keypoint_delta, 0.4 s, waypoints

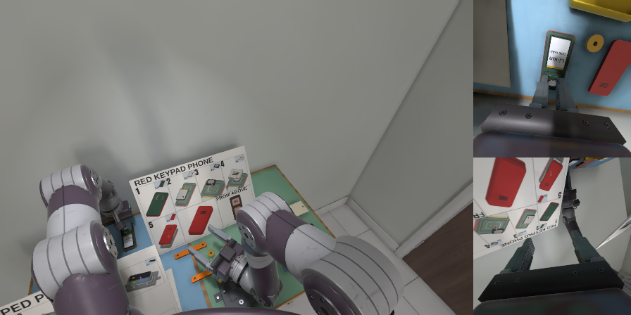R -101 644 315, -81 0 59, -59 -1 -81, 75. L -431 801 444, -1 100 0, -90 -1 -43, 19. Base. Camera 831, 0 69 72, 100 0 0

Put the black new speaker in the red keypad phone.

R500500500501501501501500501 L500507499505501503497500498 B500500500
